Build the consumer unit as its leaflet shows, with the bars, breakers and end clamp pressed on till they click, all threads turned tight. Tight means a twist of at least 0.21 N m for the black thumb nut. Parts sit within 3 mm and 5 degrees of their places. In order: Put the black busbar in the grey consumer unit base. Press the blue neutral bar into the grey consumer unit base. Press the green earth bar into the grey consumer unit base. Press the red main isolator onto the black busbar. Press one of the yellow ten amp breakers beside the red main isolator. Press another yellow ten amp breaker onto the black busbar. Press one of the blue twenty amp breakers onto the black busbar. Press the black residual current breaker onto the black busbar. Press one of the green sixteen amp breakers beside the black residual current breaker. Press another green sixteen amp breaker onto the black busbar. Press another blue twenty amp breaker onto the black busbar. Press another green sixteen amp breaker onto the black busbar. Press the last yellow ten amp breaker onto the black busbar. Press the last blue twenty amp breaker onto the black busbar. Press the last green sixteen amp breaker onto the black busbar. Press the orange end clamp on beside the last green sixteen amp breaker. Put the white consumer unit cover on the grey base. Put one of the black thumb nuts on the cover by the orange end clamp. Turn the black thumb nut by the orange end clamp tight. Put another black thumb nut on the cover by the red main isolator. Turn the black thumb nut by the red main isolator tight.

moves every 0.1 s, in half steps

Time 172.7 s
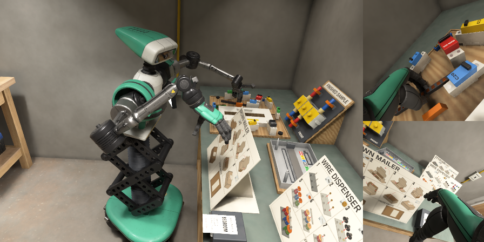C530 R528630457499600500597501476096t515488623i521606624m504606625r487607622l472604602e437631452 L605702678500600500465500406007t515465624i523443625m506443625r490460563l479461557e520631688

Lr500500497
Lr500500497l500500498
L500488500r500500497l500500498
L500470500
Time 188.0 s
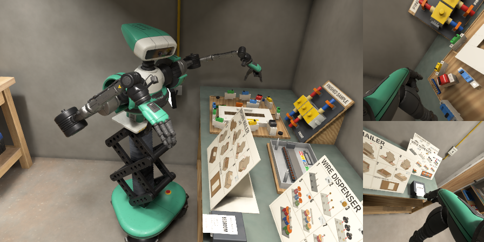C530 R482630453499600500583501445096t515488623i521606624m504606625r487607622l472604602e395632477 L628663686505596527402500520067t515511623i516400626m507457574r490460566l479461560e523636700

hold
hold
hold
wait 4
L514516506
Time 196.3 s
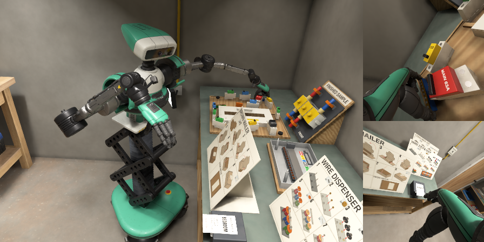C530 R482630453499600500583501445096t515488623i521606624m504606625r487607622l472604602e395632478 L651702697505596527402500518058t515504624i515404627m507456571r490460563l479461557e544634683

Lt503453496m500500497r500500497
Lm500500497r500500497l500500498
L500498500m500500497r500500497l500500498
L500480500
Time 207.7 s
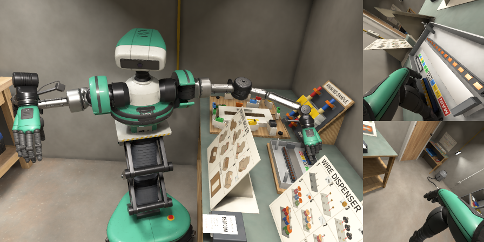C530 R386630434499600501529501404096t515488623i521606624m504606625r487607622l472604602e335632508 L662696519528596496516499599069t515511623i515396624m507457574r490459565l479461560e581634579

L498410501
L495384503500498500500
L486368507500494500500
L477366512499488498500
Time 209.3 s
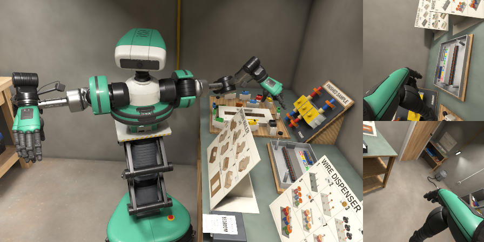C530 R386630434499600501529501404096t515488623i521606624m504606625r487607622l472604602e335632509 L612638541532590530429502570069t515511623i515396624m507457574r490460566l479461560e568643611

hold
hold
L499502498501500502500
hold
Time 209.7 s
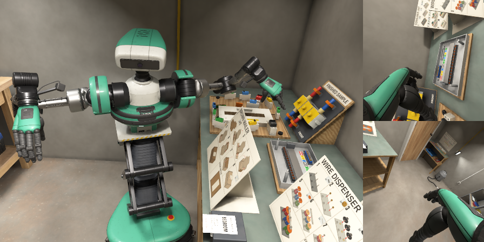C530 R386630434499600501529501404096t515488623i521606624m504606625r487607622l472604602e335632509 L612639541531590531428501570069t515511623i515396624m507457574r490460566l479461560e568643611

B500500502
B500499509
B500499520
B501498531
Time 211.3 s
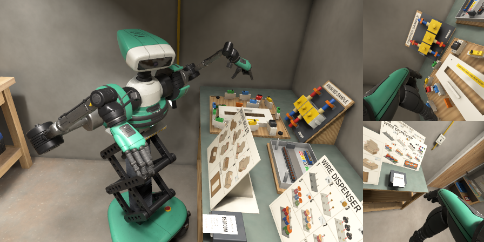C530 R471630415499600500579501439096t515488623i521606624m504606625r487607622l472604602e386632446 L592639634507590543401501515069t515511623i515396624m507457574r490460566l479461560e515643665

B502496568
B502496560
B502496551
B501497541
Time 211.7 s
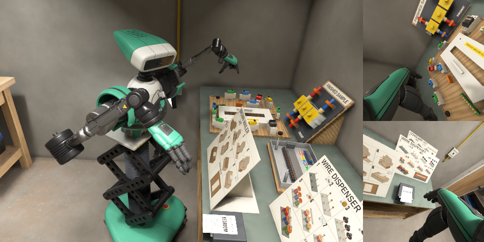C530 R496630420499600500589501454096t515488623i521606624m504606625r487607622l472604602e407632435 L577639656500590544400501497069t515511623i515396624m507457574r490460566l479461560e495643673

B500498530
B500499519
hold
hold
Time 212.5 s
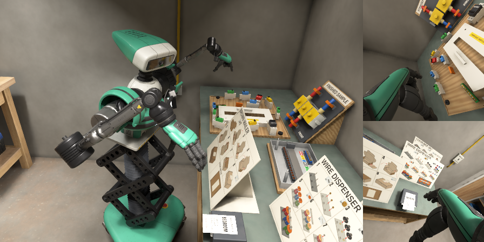C530 R504630422499600500591501459096t515488623i521606624m504606625r487607622l472604602e414632432 L570639663497590544400501491069t515511623i515396624m507457574r490460566l479461560e488643676

L499520503
L500544504
L500576504
L501600502e445524497
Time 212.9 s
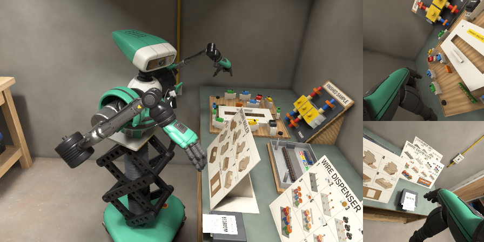C530 R504630422499600500591501459096t515488623i521606624m504606625r487607622l472604602e414632432 L570647664497590544400501491068t515510624i515396624m507457574r490460566l479461560e483645676

L501614502500498500500e444526495
L501616502e452520493
L500616500e456512493
L500618500e465508493
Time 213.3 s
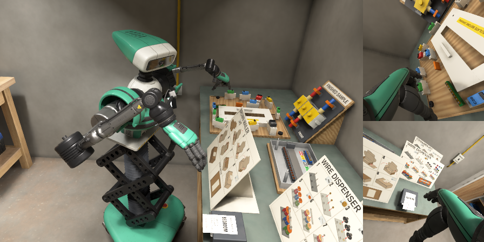C530 R504631422499600500591501459096t515488623i521606624m504606625r487607622l472604602e414632432 L570674664496590544400501490068t515510624i515396624m507457574r490460566l479461560e473649674

L502612499e470508495
L500604500e482504496
L500580500e492500497
L500556500e495504498
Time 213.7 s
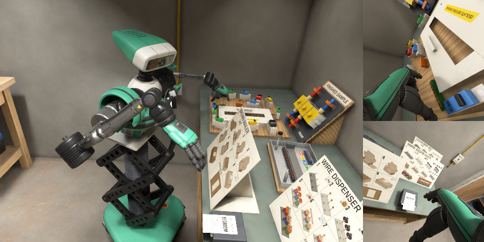C530 R504630422499600500591501459096t515488623i521606624m504606625r487607622l472604602e414632432 L570693664496590544400501491068t515510624i515396624m507457574r490460566l479461560e469649674

L500528500e497502499
hold
hold
hold
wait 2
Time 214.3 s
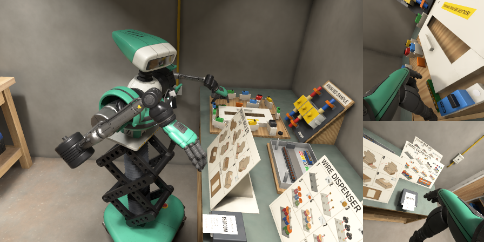C530 R504630422499600500591501459096t515488623i521606624m504606625r487607622l472604602e414632432 L570695664497590544400501491068t515510624i515396624m507457574r490460566l479461560e469650674

L501512502
L501526502500498500500
L501532502
L500528500
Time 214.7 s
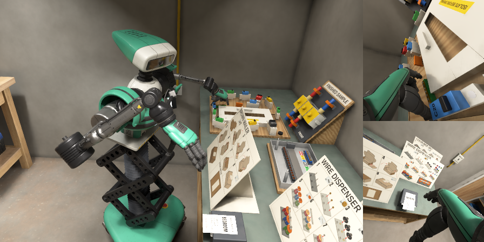C530 R504630422499600500591501459096t515488623i521606624m504606625r487607622l472604602e414632432 L570700665496590544401501490068t515510624i515396624m507457574r490460566l479461560e469650674

L500516500
hold
L500500500
hold
Lt500496501i500502501
Lt500494501i500504501
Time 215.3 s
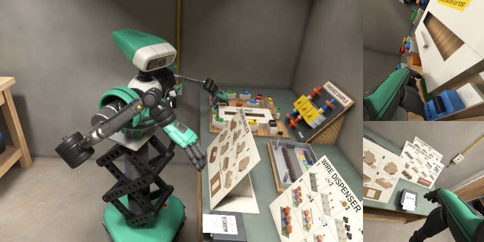C530 R504630422499600500591501459096t515488623i521606624m504606625r487607622l472604602e414632432 L570702665496590544401501490068t515509624i515397624m507457574r490460566l479461560e470649674

Li500505501
Lt500499500i500502500
Lt501484504i500513503m500500499r500500499l500500499
Lt501466504i501530503m500500497r500500497l501500497
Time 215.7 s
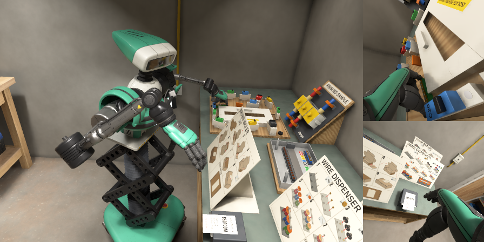C530 R504630422499600500591501459096t515488623i521606624m504606625r487607622l472604602e414632432 L570702665496590544401501490064t515508624i515402626m507457574r490460566l479461560e470649674

Lt502452500i503543499
Lm500500497r500500497
Lt502454499i503542499m500500497r500500497l501500497
Lm500500497
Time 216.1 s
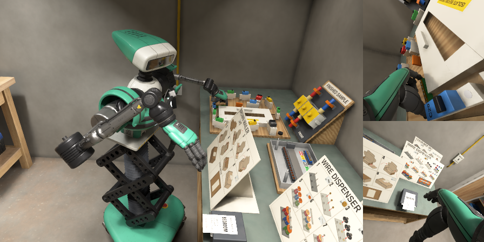C530 R504630422499600500591501459096t515488623i521606624m504606625r487607622l472604602e414632432 L570701665496590544401501490058t515504625i516404627m507457570r490460562l479461556e469649674

L500496500m500500497r500500497
L500476500m500500497r500500497l500500498e497504499
L500448500e499504498
L502410499m500500497r500499498l500499498e501500502
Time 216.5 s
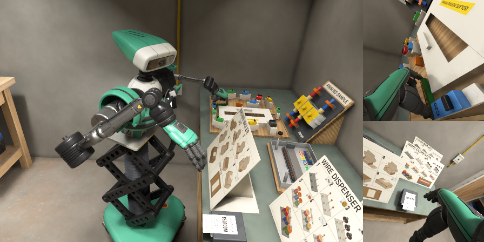C530 R504630422499600500591501459096t515488623i521606624m504606625r487607622l472604602e414632432 L570697665496590544401501490058t515503625i516403626m507457566r491460558l479461553e469650674

L504382498500502500500e515492503
L516368496500508500500e530492507
L532370493500516500500m500499498r499499499l500499499e549488509
L563396488500530500500e570480509
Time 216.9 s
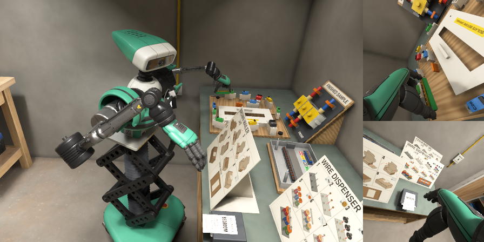C530 R504630422499600500591501459096t515488623i521606624m504606625r487607622l472604602e414633432 L573672664499590544400501495058t515503625i516403626m507456564r490459557l479460552e475648675

L592428482500542500500e578478507
L614462478502552499500m500499500r500499499l500499499e582474503
L627482476502558499500e584468498
L633498475502560499500e588466491
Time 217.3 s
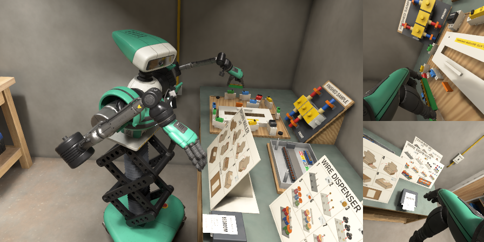C530 R504630422499600500591501459096t515488623i521606624m504606625r487607622l472604602e414632432 L595662659513590542404500529059t515503625i516403626m507455563r490458556l478458551e492643675

L634500477501562497500e595462483
L632502478501562497500
L626500478501558497500
L605498482501546497500
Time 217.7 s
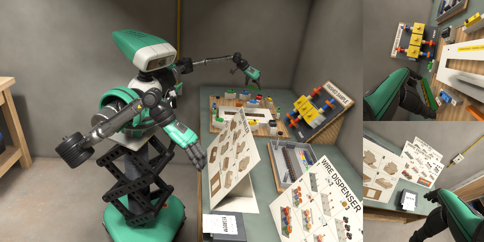C530 R504630422499600500591501459096t515488623i521606624m504606625r487607622l472604602e414632432 L623662654528590533425500566059t515503625i516403626m507455563r490458556l478458551e512634670

L575500489501534497500
L540500495501518497500t503456499r500499500
hold
L499500503499500498500
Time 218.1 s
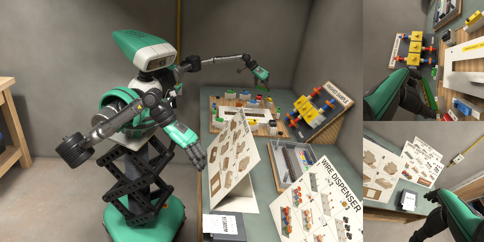C530 R504630422499600500591501459096t515488623i521606624m504606625r487607622l472604602e414632432 L633662652534590528436500577059t515503626i516403626m507455563r490458556l478458551e521629664

hold
hold
hold
B500500495
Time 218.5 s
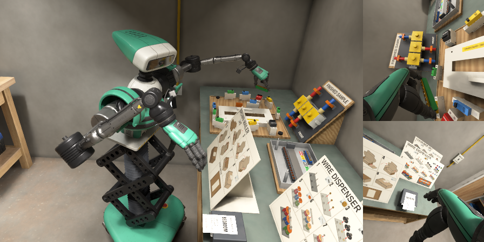C530 R504630422499600500591501459096t515488623i521606624m504606625r487607622l472604602e414632432 L633662652534590528436501577059t515503626i516403626m507455563r490457556l478458551e521630665

L500500500 B500501485
B499502472
B499503461
B499504451
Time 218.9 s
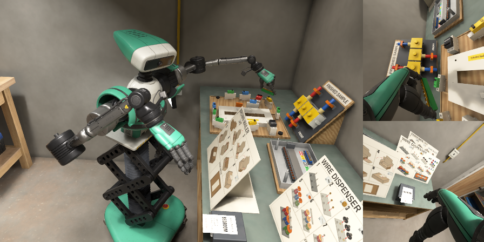C530 R492630419499600500588501452096t515488623i521606624m504606625r487607622l472604602e406632436 L640662637537590524443501582059t515503626i516403626m507455563r490457556l478458551e528630660

B499505442
B498505434
B498505427
B498506421
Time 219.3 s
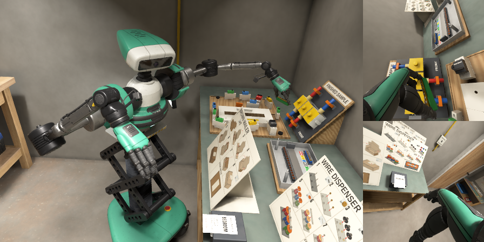C530 R465630415499600500577501436096t515488623i521606624m504606625r487607622l472604602e385632447 L652663601540590517459501591059t515503626i516403626m507455563r490457556l478458551e546630646

B499507417
B499507416
Lt504456499 B498506416
B498506417
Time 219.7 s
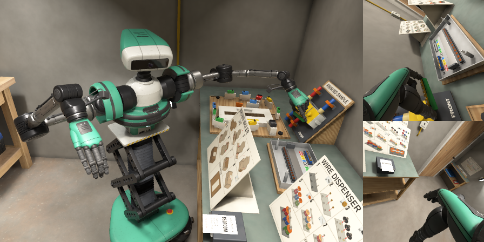C530 R432630417499600500559501420096t515488623i521606624m504606625r487607622l472604602e361632467 L658663554543590507482501598059t516503626i516403626m507455563r490457556l478458551e564630623

B498506419
B499506424
B498505431
B499505439
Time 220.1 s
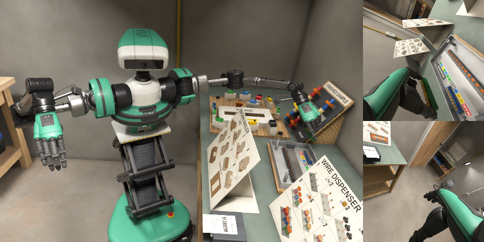C530 R403630426499600501541501409096t515488623i521606624m504606625r487607622l472604602e344632491 L652663512544590498503501600059t517503626i516403626m507455563r490457556l478458551e576630598

B499504447
B499503457
B499502468
Lt501456499 B499501480
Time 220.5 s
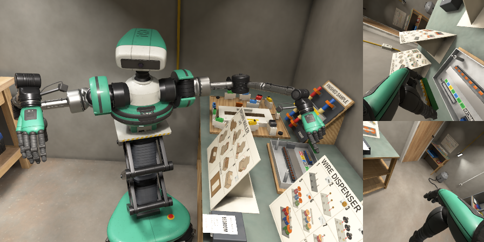C530 R388630433499600501531501405096t515488623i521606624m504606625r487607622l472604602e337632506 L646662491543590493514501599059t517503626i516403626m507455563r490457556l478458551e580630583

hold
hold
hold
hold
hold
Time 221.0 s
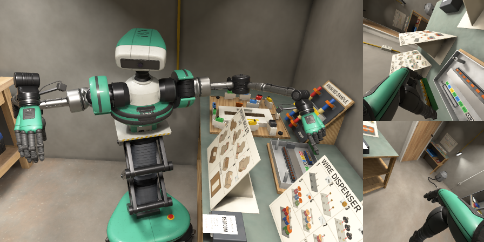C530 R388630434499600501530501405096t515488623i521606624m504606625r487607622l472604602e336632508 L645662489543590493515501599059t516503626i516403626m507455563r490457556l478458551e581630581

L507518496
L519544493
L533576485500502500500
L542596481
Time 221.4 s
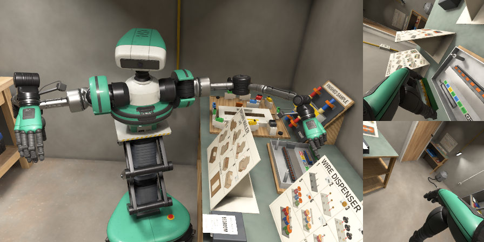C530 R387630434499600501530501405096t515488623i521606624m504606625r487607622l472604602e336632508 L649670488543590492516501599059t516503626i516403626m507455563r490457556l478458551e581630578

L544608480499502498500
L540606482
L526588489
L511564495
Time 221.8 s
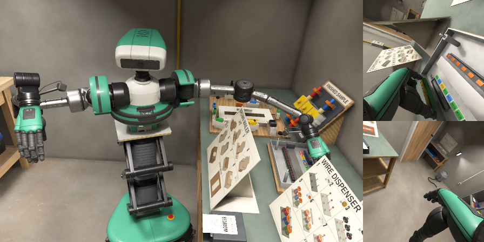C530 R388630434499600501530501405096t515488623i521606624m504606625r487607622l472604602e336632508 L656689485543590492517501599059t516503626i516403626m507455563r490457556l478458551e581634567

L502534499
hold
Lt500456499
hold
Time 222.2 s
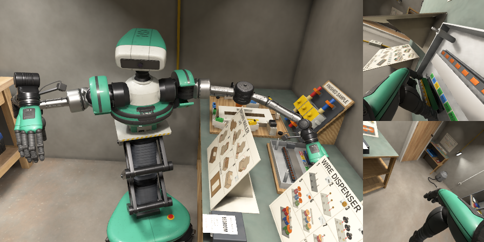C530 R387630434499600501530501405096t515488623i521606624m504606625r487607622l472604602e336632508 L657696485544589492517501599059t516503626i516403626m507455563r490457556l478458551e581635566

hold
hold
L499502503
L499504503
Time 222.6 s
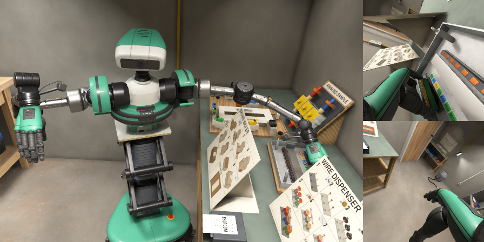C530 R387630434499600501530501405096t515488623i521606624m504606625r487607622l472604602e336632508 L657696485544589492517501599059t515503625i516403626m507455563r490457556l478458551e581635566

L498508501
L500508500
L500510500
L500508500
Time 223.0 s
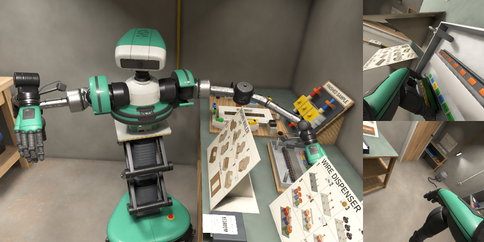C530 R387630434499600501530501405096t515488623i521606624m504606625r487607622l472604602e336632508 L656697485544589492516501599059t514503625i516403626m507455563r490457556l478458551e581636566

Lt503456499
hold
hold
L501500502501498502500
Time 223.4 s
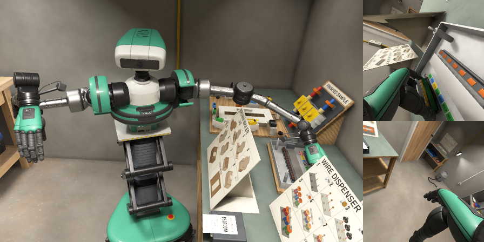C530 R387630434499600501530501405096t515488623i521606624m504606625r487607622l472604602e336632508 L656697485544589492516501599059t514503625i516403626m507455563r490457556l478458551e581636566

L501496502t505456499
L501498502501498502500
L500502500
L498506501
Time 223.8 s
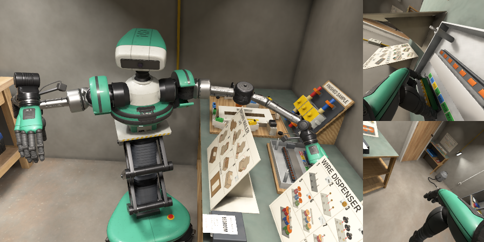C530 R388630434499600501530501405096t515488623i521606624m504606625r487607622l472604602e336632508 L656698485543590493515501599059t516503626i516403627m507455563r490457556l478458551e581636566

L500508500
hold
hold
L500514500
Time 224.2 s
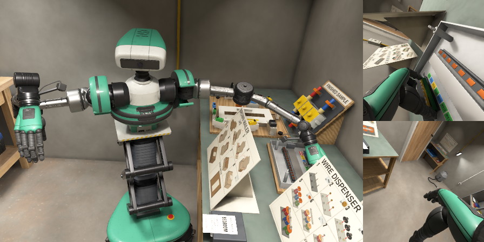C530 R387630434499600501530501405096t515488623i521606624m504606625r487607622l472604602e336632508 L656698485543590492515501599059t516503626i516403626m507455563r490457556l478458551e581636565

L500526500
L501532502e501504488
L503536501501500502500
L504536500t503456499i503544499
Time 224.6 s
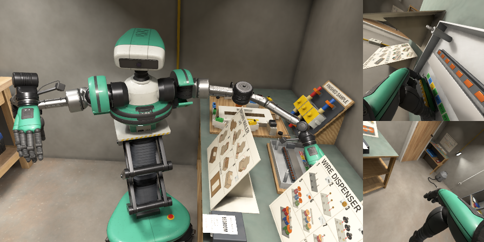C530 R386630434500600500530500405096t515488623i521606624m504606625r487607622l472604602e336632508 L656699485544590492514502599060t512504625i514403626m507455563r490457556l478458551e581636564

L504532500
L505512502
L507492501
L505490502
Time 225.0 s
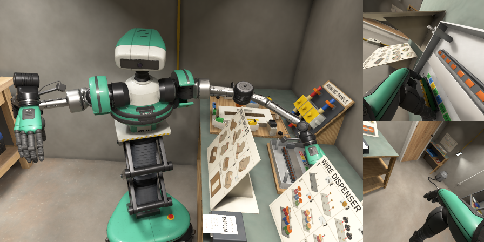C530 R387631434499600501530501405096t515488623i521606624m504606625r487607622l472604602e336632508 L656699485543590493515501599059t515503625i515404626m507455563r490457556l478458551e581635565

L503492501
Lt499455499
hold
Lt499467501i501533501
Lt499489502i500511502
Lt500501500i500499500
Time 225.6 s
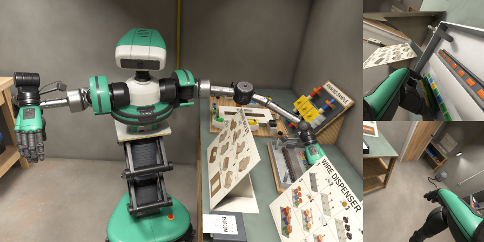C530 R388630434499600501530501405096t515488623i521606624m504606625r487607622l472604602e336632508 L656698485543590493515501599060t515504625i516403626m507455563r490457556l478458551e581635565

Lt500501500
Lt500501500i500499500
hold
hold
hold
